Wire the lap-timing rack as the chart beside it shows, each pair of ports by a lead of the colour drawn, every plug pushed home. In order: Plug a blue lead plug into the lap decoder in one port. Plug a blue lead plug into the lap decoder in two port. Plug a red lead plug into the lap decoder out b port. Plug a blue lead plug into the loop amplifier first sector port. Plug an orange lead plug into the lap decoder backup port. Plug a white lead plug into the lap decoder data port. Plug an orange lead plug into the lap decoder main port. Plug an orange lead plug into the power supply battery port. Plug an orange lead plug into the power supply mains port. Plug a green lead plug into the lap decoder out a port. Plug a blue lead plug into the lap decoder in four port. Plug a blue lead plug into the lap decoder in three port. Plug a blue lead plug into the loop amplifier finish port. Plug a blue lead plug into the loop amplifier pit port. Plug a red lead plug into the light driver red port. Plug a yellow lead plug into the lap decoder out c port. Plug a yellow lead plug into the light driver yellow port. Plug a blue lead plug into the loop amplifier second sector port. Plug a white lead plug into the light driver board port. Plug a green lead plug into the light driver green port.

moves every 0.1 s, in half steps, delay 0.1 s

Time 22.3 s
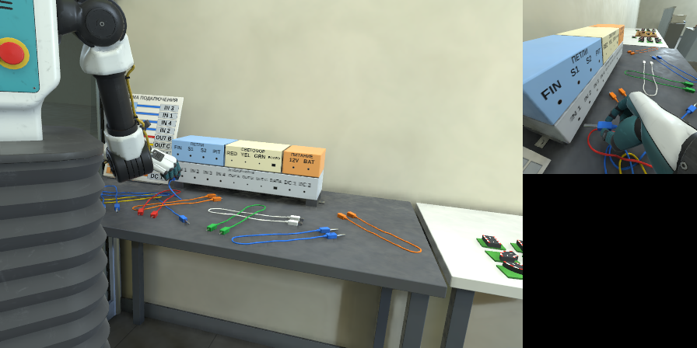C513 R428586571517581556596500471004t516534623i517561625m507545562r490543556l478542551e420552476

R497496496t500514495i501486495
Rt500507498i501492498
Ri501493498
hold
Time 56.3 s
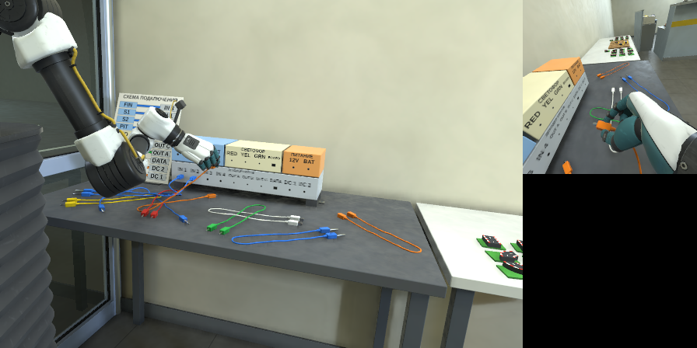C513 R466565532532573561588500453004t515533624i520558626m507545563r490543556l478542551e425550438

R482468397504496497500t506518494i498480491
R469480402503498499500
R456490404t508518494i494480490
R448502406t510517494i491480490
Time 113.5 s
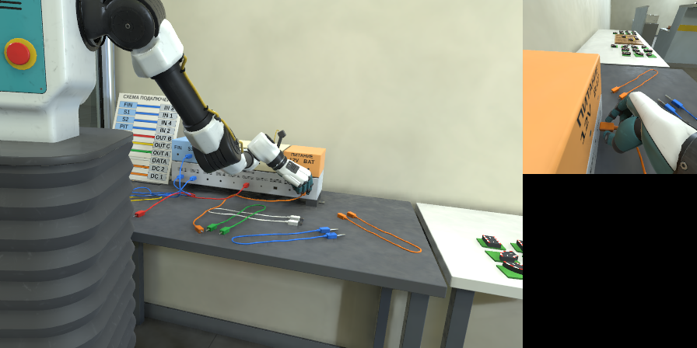C513 R543587550528583548586500449007t510532623i516562626m506545562r490543556l478542551e475541466

Rt504496501i500504499m500499507r500498506l501498505
Rl501500503
Rm500500506l500500503
Ri500499500m500499503r500500502l500500502
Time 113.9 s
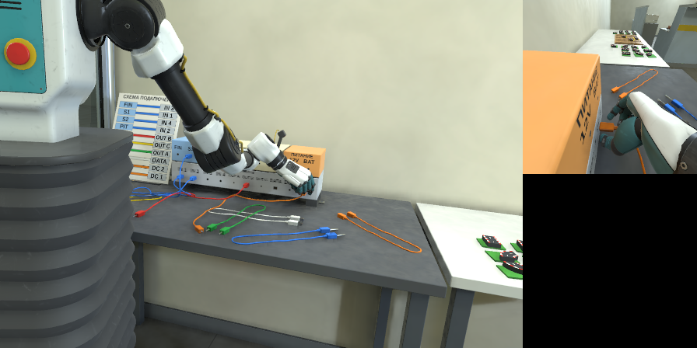C513 R543587550529583548586500449017t514525624i515570625m506543570r490540562l478540556e475541466

R497480485m500500502r500500502
R490450463t501500500m500500502r500500502l501500501
R485430444r500500502l501500501
R478428439
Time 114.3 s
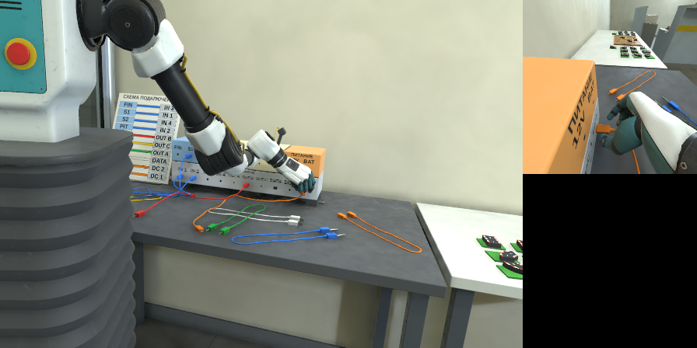C513 R543585548529583548586500449016t514525624i515569625m506543573r490540564l478540558e477542461

R476444439500504500500l500499501
R471470444500510500500
R465498447501522498500
R460522451504534497500
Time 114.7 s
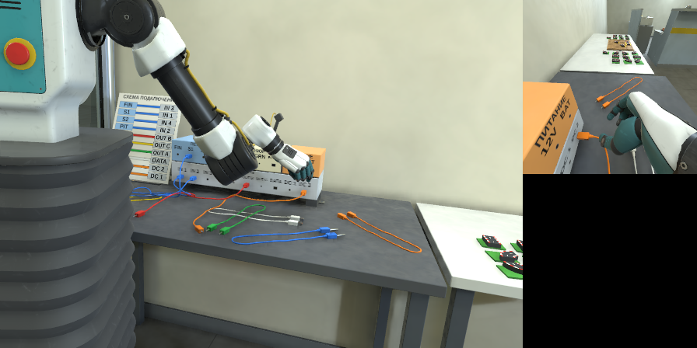C513 R539572536530583548585500447016t515525624i515569625m506543574r490540566l479539559e484543447

R456540451505542496500
R454552450505544496500
R453554452505544496500
R455554453503544495500
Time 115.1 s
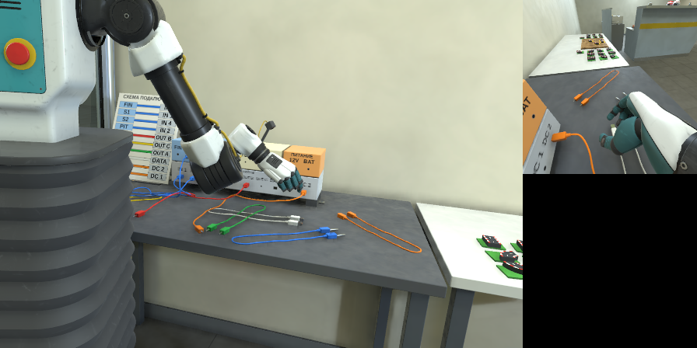C513 R530580524544580540567500425016t515525624i515569625m506543574r490540566l478539560e475549446

R465540463502534496500
R483518482501516498500
hold
hold
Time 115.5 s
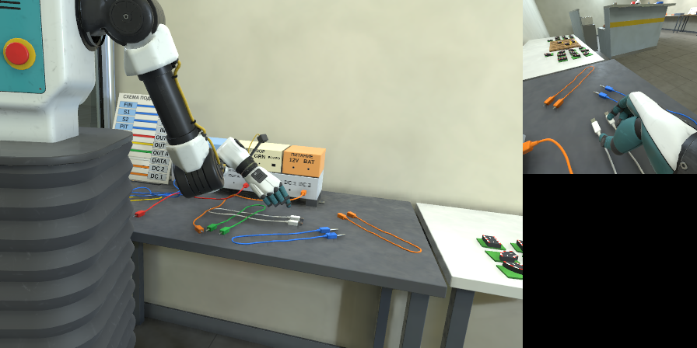C513 R523588516555578530548500412016t515525624i515569625m506543574r490540566l478539560e467552448

hold
hold
hold
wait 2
R514508503
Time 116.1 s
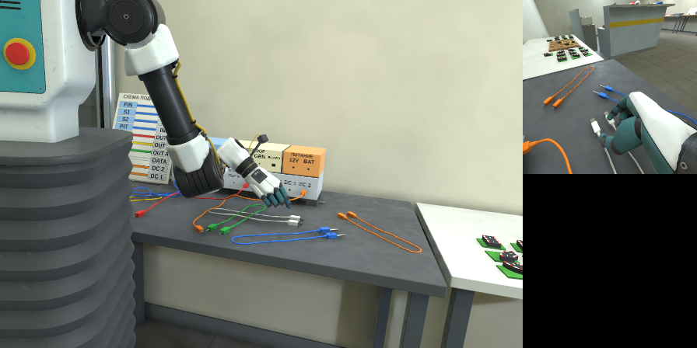C513 R523588516554578530548500412016t515525624i515569625m506543574r490540566l478539560e467552448

R528520506
R535526507
R530524507499500502500
R518524505
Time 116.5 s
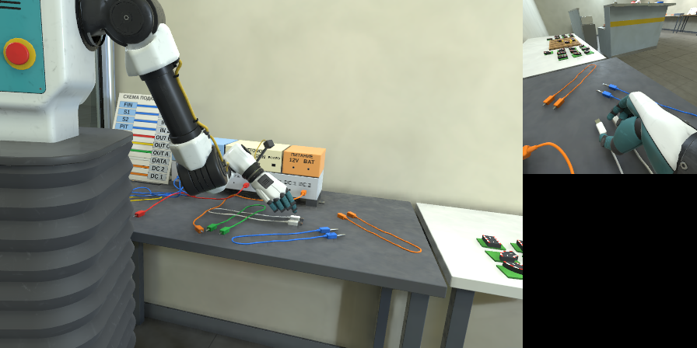C513 R529593517554579529548500412016t515525624i515569625m506543574r490540566l478539560e468551450

R504526500
R497524501
R499516506
R505510521
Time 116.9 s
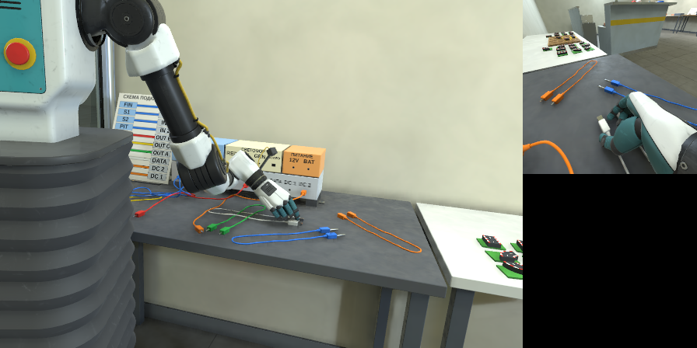C513 R531599518554579529548500412016t515525624i515569625m506543574r490540566l478539560e468550452

R510504532
R507498524
hold
R498498499
